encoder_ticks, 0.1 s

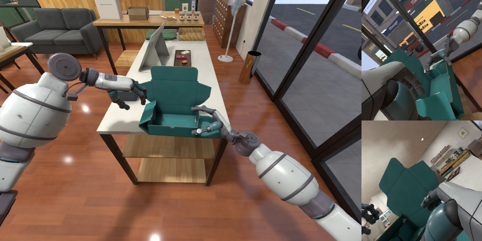R joints 42 42 -33 104 139 -17 -22, 688 -71 871, 6 99 -12, 97 -3 25, 105, tips 22 -4 154, 30 119 155, 9 123 154. L joints 62 43 -17 108 86 -78 -41, 697 201 970, 18 -22 -96, -25 93 -26, 52, tips 22 -22 153, 30 -94 155, 6 -95 154. Torso joints 421. Base. Head 0 47. Camera 220 0 1373, 68 0 -73, 0 -100 0
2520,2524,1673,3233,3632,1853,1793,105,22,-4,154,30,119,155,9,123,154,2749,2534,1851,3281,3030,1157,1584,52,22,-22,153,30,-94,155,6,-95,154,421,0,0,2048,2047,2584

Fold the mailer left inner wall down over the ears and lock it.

2524,2526,1666,3229,3634,1855,1801,103,21,-3,154,30,120,155,6,121,154,2739,2504,1863,3218,3112,1146,1439,44,22,-26,152,30,-91,154,6,-93,154,420,0,0,2048,2046,2583
